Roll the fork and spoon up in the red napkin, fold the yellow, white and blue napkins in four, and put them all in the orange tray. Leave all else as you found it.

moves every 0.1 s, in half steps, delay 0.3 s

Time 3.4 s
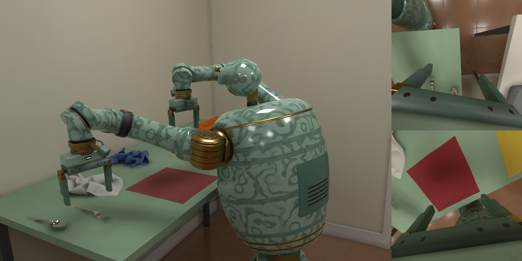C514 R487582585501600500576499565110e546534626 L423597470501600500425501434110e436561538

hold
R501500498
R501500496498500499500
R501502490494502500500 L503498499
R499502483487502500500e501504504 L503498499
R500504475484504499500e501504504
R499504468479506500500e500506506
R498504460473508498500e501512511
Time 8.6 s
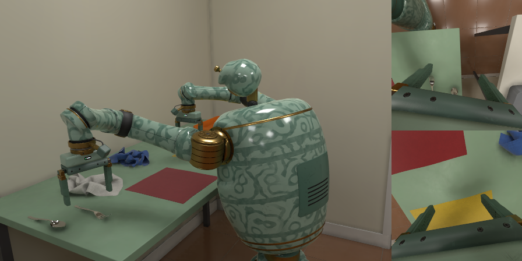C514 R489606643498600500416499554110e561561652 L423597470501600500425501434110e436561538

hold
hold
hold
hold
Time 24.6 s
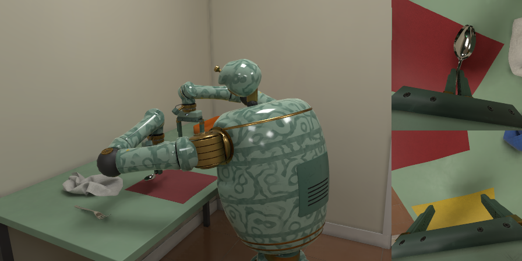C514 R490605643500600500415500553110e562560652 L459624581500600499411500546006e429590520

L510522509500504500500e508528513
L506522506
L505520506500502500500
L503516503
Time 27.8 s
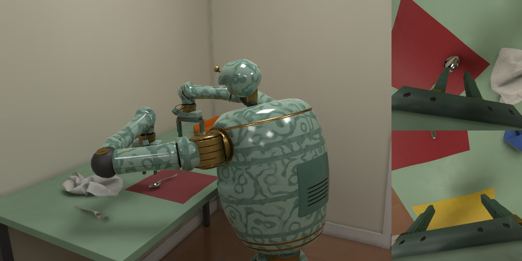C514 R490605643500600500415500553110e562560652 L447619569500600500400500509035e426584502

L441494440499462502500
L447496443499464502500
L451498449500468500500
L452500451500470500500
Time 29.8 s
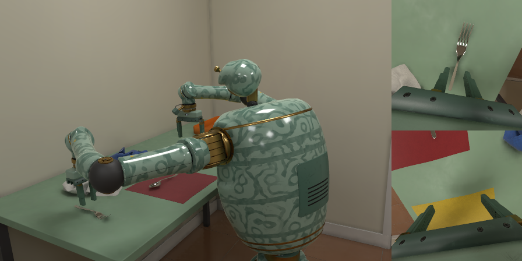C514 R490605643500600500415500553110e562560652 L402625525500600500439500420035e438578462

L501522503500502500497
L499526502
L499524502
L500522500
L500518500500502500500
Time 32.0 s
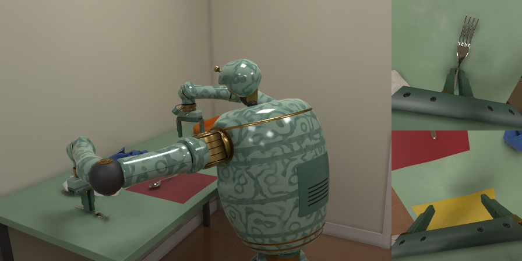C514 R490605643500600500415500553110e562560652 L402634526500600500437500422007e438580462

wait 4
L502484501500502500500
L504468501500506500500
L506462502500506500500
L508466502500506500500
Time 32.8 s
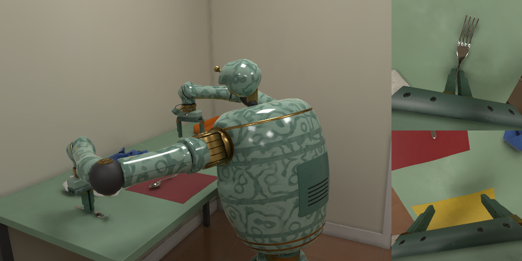C514 R490605643500600500415500553110e562560652 L402634525500600500437500422007e438580462

L510470503500506500500
L511476506500506500500
L516480509500516500500
L520484515501528498500
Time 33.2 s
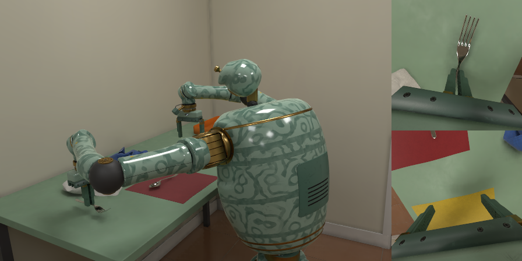C514 R490605643500600500415500553110e562560652 L403626526499600500434499425007e438579462

L528486524501532498500
L538488531500534500500
L546488540500534500500
L551490545498534499500
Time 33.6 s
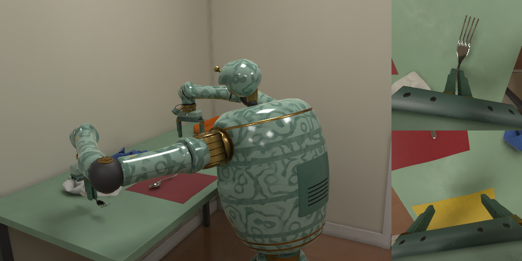C514 R490605643500600500415500553110e562560652 L407623528500600500424500435007e437579464

L555492551498532499500
L558492554500532500500
L560492557501534498500
L558494556501532498500
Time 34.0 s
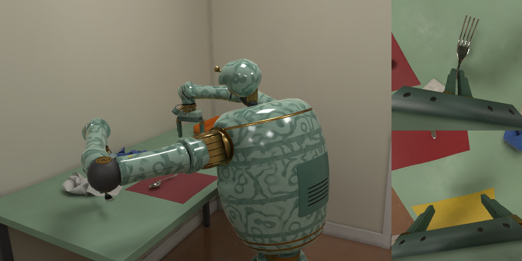C514 R490605643500600500415500553110e562560652 L416621537499600499410499456007e434580469

L558496556501532498500
L558498556500534500500
L556500555500534500500
L557500560500534500500
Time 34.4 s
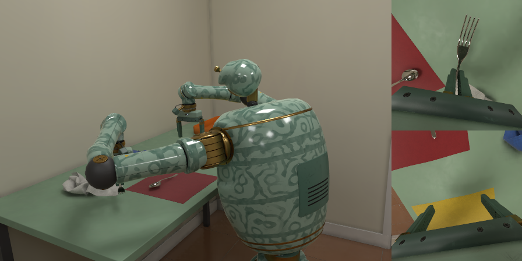C514 R490605643500600500415500553110e562560652 L429619549500600499402499478007e430582480

L561504565501534498500
L564508568503534499500
L564510568502534501500
L563512568500534500500
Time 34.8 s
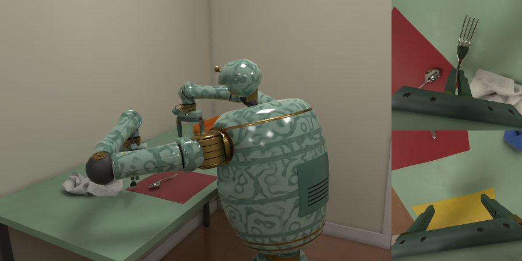C514 R490605643500600500415500553110e562560652 L442620563500600499400500506007e427584495

L557512564501534498500
L552514556501534498500
L541514542502534501500
L528512530502532501500
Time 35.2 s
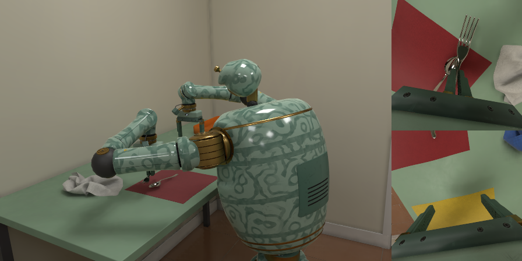C514 R490605643500600500415500553110e562560652 L454622576500600499404500528007e427586513

L517512518500522500500
L509512511e508522515
L506512506500502500500e506522508
L505514504502502501500e505516504
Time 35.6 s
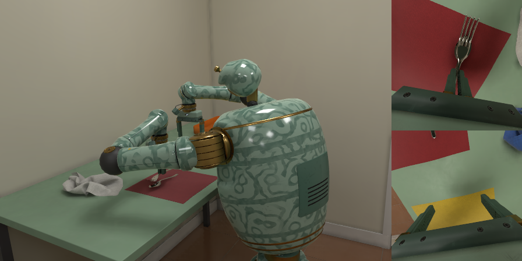C514 R490605643500600500415500553110e562560652 L462625584500600500413500550007e429590523

L505514504502504501500
L503512503500504500500
L502508501
hold
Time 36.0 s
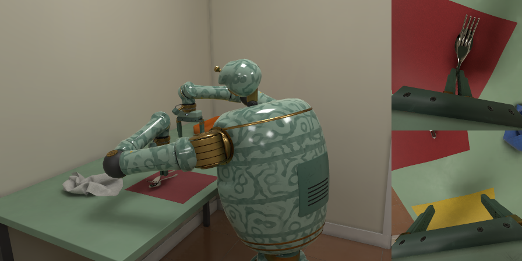C514 R490605643500600500415500553110e562560652 L463628586499600500415500552007e431593524

hold
hold
L501502498
L499506497
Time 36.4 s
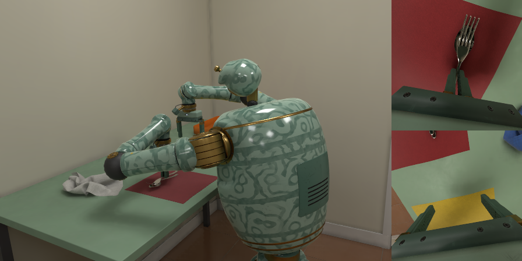C514 R490605643500600500415500553110e562560652 L463630586500600500415500553007e431594524

L499506497
L501504498500500500510
hold
hold
hold
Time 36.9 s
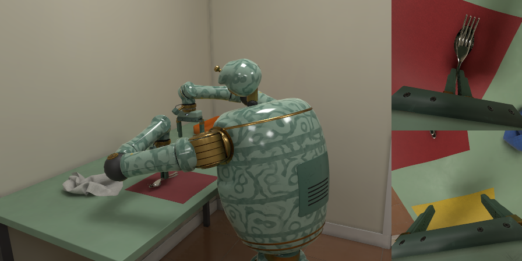C514 R490605643500600500415500553110e562560652 L463631586500600500415500553012e431595524

L500500500500500500505
hold
hold
hold
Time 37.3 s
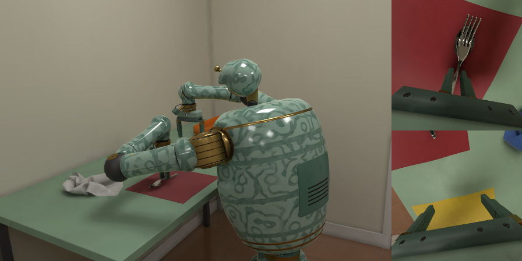C514 R490605643500600500415500553110e562560652 L463631586500600500415500553022e431595524

hold
hold
L500480500500500500504
L497460503500500500507
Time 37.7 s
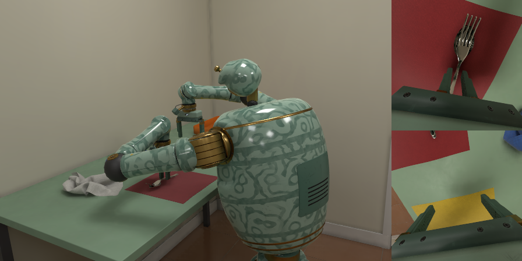C514 R490605643500600500415500553110e562560652 L463631586500600500415500553022e431596524

L494452505
L495454503500500500503
L493454502
L495456503
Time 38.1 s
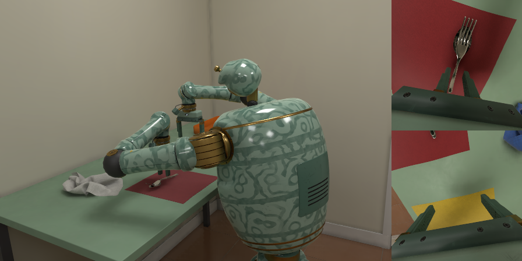C514 R490605643500600500415500553110e562560652 L462625587500600500415500553029e430590525

L497470501
hold
hold
hold
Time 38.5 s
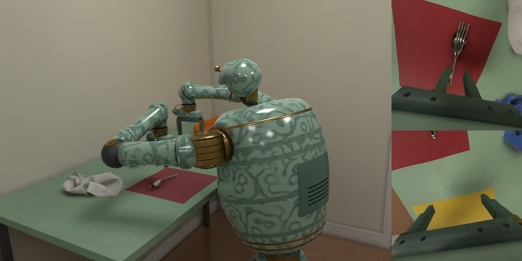C514 R490605643500600500415500553110e562560652 L461617587500600500415500553032e429583526

hold
B500500501
B497501510
B491501526
B486502544
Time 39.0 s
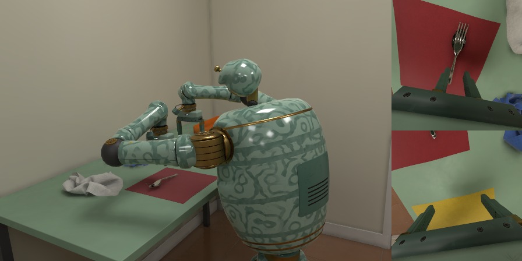C514 R490605643500600500415500553110e562560652 L461617587500600499415500553032e429583525

R502496494502500501500 B481502558
B479503564
B480502563
B482502556
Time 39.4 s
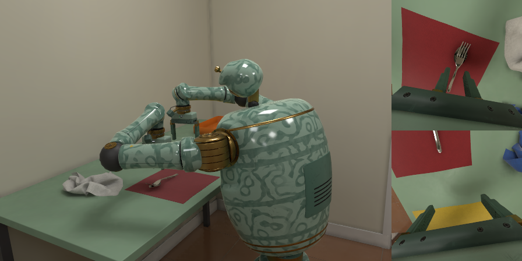C514 R480605629500600500410500543110e550560646 L457617570500600499410500543032e433583505

B486502542
B492502524
hold
hold
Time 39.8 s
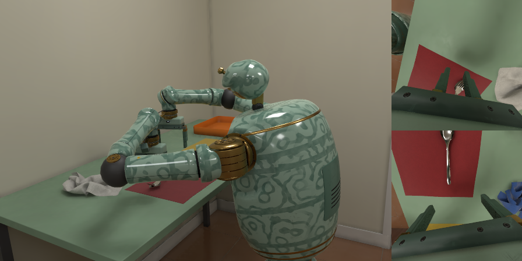C514 R468605606500600500404500527110e535560635 L456617544500600500404500527032e442583477

hold
hold
hold
hold
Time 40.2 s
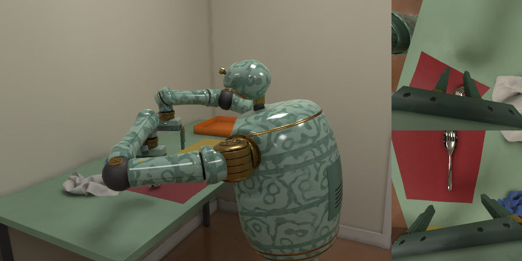C514 R468605606500600500404500527110e534560634 L456617543500600499404500527032e443583475

hold
R495516515500508500485 L476506530500508500500
R490534531500514500470 L452512560500514500500e503508551
R488544538500516500500 L444516572500516500500
R489540536500518500485 L445514569502518501500
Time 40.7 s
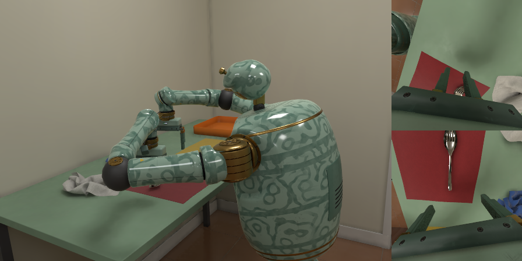C514 R468606605500600500404500527110e533561634 L455617544500600500404500528032e443583477

R490536531500518500500 L450516558502518501500
R490536526499518502485 L454516553502518501500
R493536523501518503500 L463518545501518503500
R494532519502516501496 L470518537501516503500
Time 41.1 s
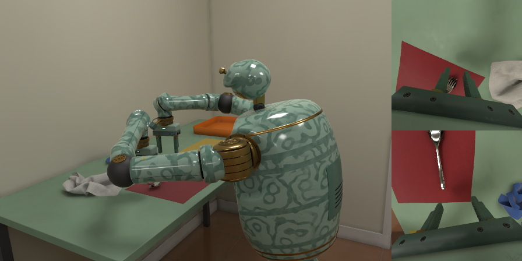C514 R465614613501600500408501539065e533566635 L444620558501600499408501539032e445586490

R496530513500510500500 L477518526501512503500
R496530511500506500496 L480518523
R498528512 L483518520502504501500
R496526511500502500496 L484518518
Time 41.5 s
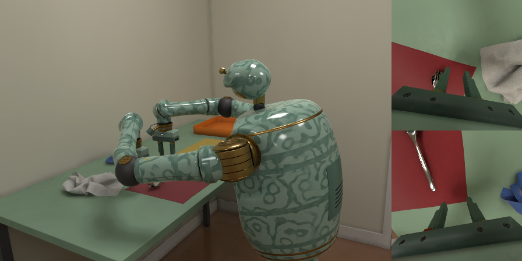C514 R463623618500600500414500550046e533571636 L436625567500600499414501550032e448590499

R498526508500502500500 L485518514
R498524506502502501496 L490520512501502503500e510522516
R501522504 L494520506e509524511
R501520503500502500500 L497520503500502500500
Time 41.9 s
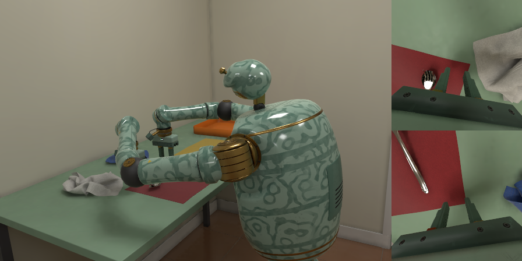C514 R462629621500600500415501552038e533574636 L432629571501600500415501552032e450593504

R499512502 L497512501500502500500
hold
hold
R503498499
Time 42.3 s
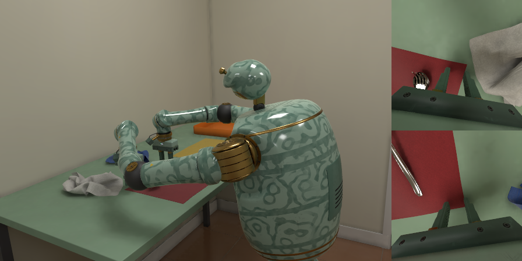C514 R462633621500600500415500553034e533577636 L431633573500600500415500553032e452597506

hold
hold
R503502499 L503502499
R503506499 L501506498
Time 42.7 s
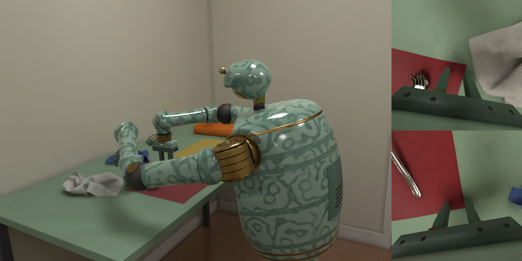C514 R462633621500600500415500553034e533577636 L431633573500600500415500553032e452597506

R503508499 L501508496
R503508499 L501506496
hold
L500500500
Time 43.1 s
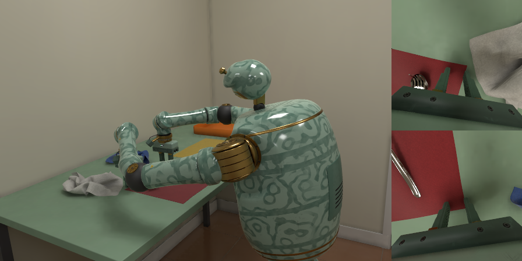C514 R462634621500600500415500553034e533578636 L431634572500600500415500553032e452598505

hold
L500500500500500500503
L501500498500500500503
R503508499 L501504498500500500497
R503510499 L500506500
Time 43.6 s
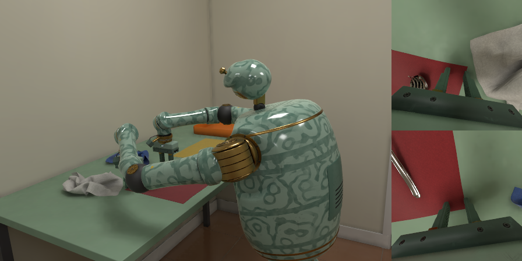C514 R462634621500600500415500553034e533578636 L431635572500600500415500553033e452598505

hold
hold
hold
hold
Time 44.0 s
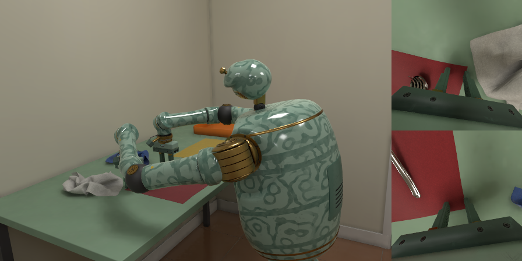C514 R462634621500600500415499553034e533578636 L431635572500600500415500553032e452599505

R501506498 L500504500
R501502498500500500495 L500502500498500499496
R503502499
L503502499
R503502499
R503502499501500498496 L503502499500500500495
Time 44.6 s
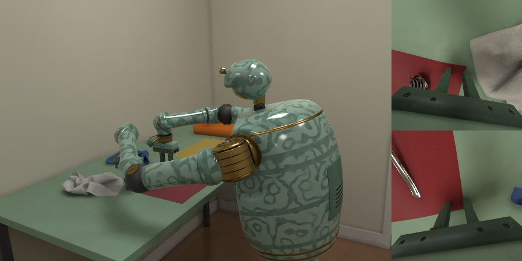C514 R462634621499600500415499553029e533578636 L431635572500600500415500553028e452598505

R503502497
R503502497500500500495 L503502497500500500497
R505502497 L505502497
R505502497498500499496 L506502495501500498495
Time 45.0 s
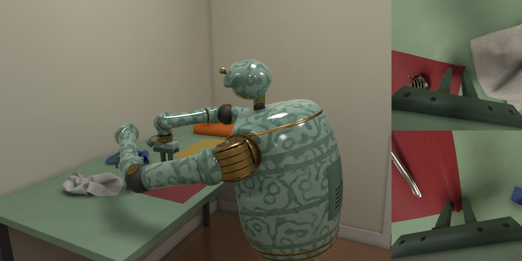C514 R462634621500600500415500553025e533578636 L431635572500600500415500553023e452598505

R506502495 L506502495
R506502495500500500496 L506502495500500500497
R508502496 L508502496
R508502496501500498497 L508502496498500499497
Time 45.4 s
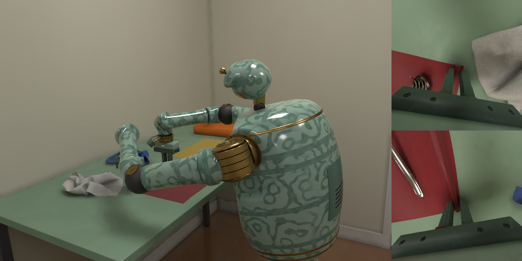C514 R463634621500600500416500554016e534578637 L432635571500600500415500553015e451599504

R508502496
R506502495500500500497 L505502497500500500497
R505502497 L505502497
R505502497 L505502497
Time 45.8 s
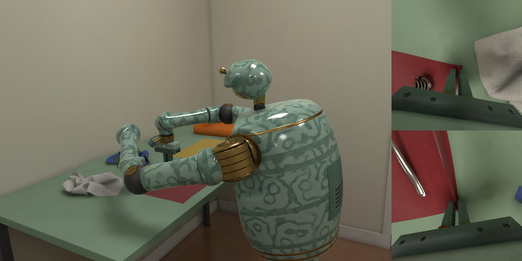C514 R464634620500600500416500554006e534577638 L433635571500600500415500553006e451599503

L503502497
hold
R503502499501500498508 L501502498500500500508
R503502499501500498490 L501502498500500500490
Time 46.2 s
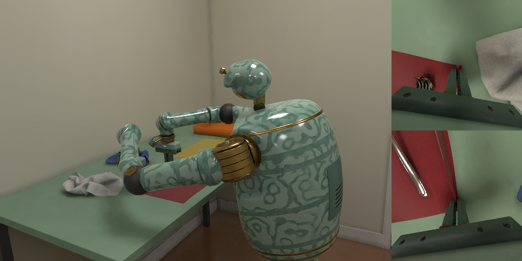C514 R465634619499600500416499554006e535577638 L434635570499600500415499553006e451599502

hold
L503502499
hold
hold
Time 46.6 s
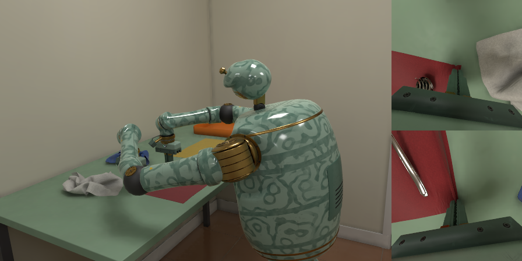C514 R465634619500600500416500554002e535577638 L434635570499600500415499553002e451599502

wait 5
R503494499501500503500 L501494498501500503500
R503486499503500505500 L501486498503500505500
R503480499504500508500 L503480499505500506500
R505480497504500508500 L505480497505500506500
R505482497505500506500 L506482495504500508500
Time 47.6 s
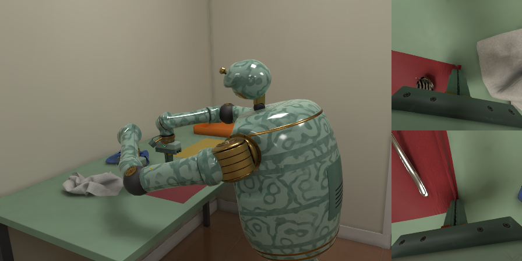C514 R465633619498600501416498554002e536577639 L434634570498600501415497553002e450599501

R506482495506500506500 L508482494504500508500
R508482496507500511500 L508482494505500510500
R510480495508500515500 L511480493508500515500
R515478492510500516500 L516480490510500516500
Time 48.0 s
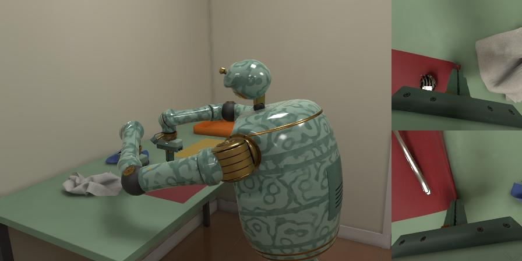C514 R466629618493600505416492553002e538574640 L435630570493600505416491553002e449598499

R518480489510500516500 L518482489510500516500
R519484487510500516500 L519486487510500516500
R518488489512500516500 L518490489508500515500
R518492489512500516500 L518492489508500515500e500514481
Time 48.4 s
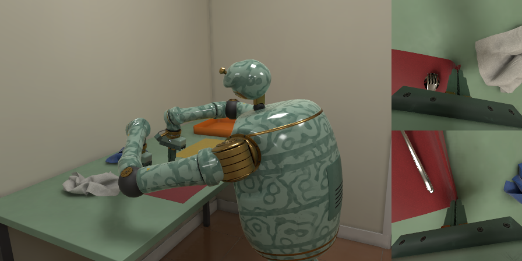C514 R469625617482598511418479553002e543572644 L438626568482598512417479552002e448598494

R518496489510500516500 L518496489510500516500
R518496489510500516500 L519498487509500518500
R518496489510500516500 L519498487509500518500
R518496489510500516500 L519496487510500516500
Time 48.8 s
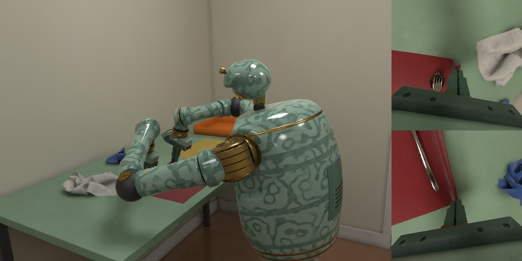C514 R472624615471594519421465550002e548572646 L441624566471594518420466550002e448600489

R518498489510500516500 L518498489510502516500
R516500488510500516500 L516500490508500515500
R516502488510500514500 L516504490508500515500
R516506490510500514500 L516506490510500516500
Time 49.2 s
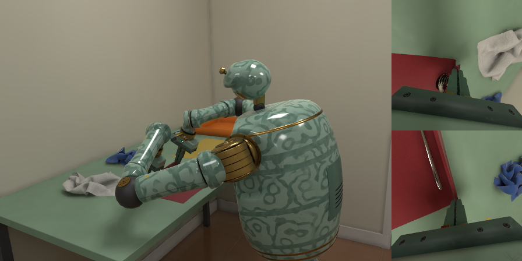C514 R476623613461589524425454548002e551572648 L445623563461589525425454547002e448603485

R516508490510500516500 L516510488510500516500
R516512490510500516500 L516512490508500515500
R516512490508500513500 L515512492508500513500
R511508493506500508500e498502499 L510508495506500508500
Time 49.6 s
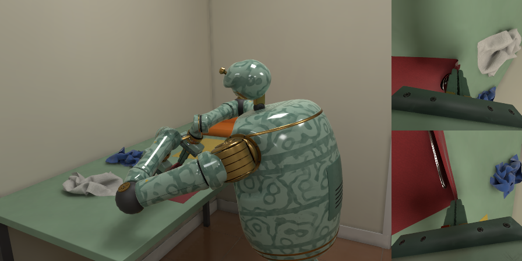C514 R479624610451581531431442544002e552573649 L448625561451581531431442543002e449606482

hold
L501500498
hold
hold
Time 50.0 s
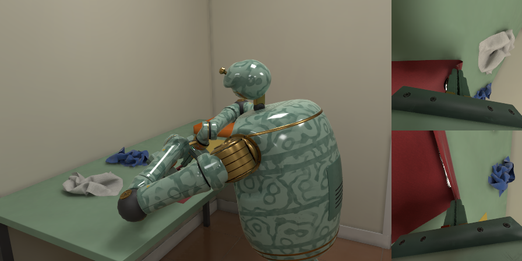C514 R481626609446577535435436541002e552574649 L450627560446577534435436541002e450610480

hold
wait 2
R505502497501500503500 L505500497501500503500
R511502493 L511502493
R513504492503500505500 L513504492503500505500e506514495
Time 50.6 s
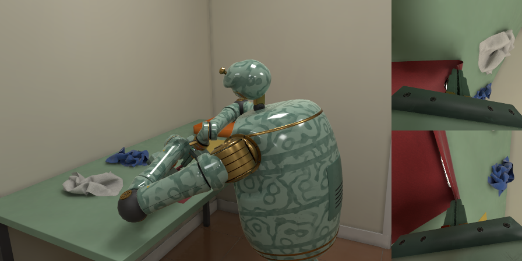C514 R481626609446577535435436541002e552574649 L450627560446577534435436541002e450610480

R511504491503500505500 L511504493
R511506493 L511506493501500503500
R510506495 L508506494
R510506495 L508508494
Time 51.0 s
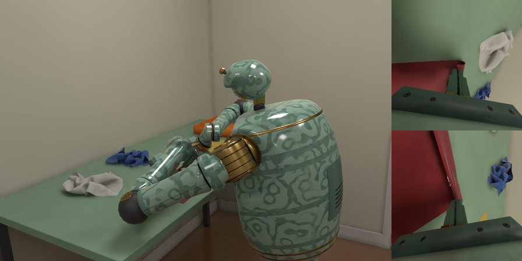C514 R483627607444575536437433540002e552575649 L452628559444575535437434540002e451612479

R508506496 L508508494
R505504497
L503502499
hold
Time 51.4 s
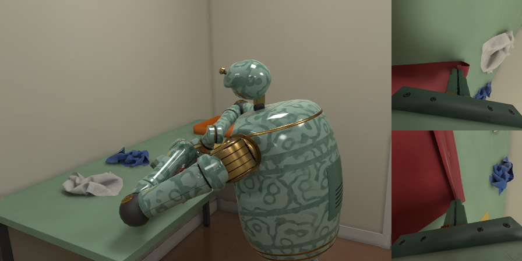C514 R485629606444574536437433540002e552576649 L454629557444574536437433539002e451613478

hold
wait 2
R501500498502500501510 L501498498500500500510
R501500498502500501506 L501498498500500500506
R500498500500500500509
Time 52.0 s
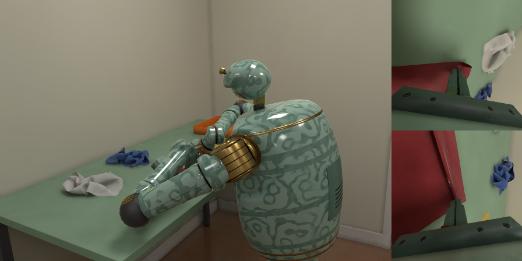C514 R485629606444574536437433540002e552576649 L454630557444574536437433540002e451613478

R502498501
L502498501499500502504
hold
R500500500500500500505 L500500500500500500505
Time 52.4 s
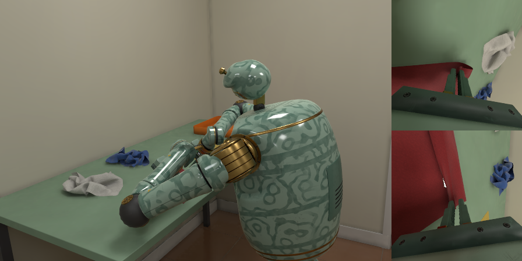C514 R485629606444574536437433540011e552576649 L454630557444574536437433540009e451613478

hold
hold
L503498499
hold
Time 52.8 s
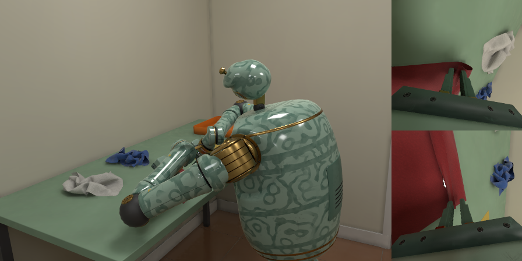C514 R485629606444574536437433540016e552576649 L454630557443574535437433540016e451613478

hold
hold
R508484494499500497500 L508484496499500497500
R516470490495500494500 L513470492496500492500
R519466487494500492500 L518466489494500492500e478446510
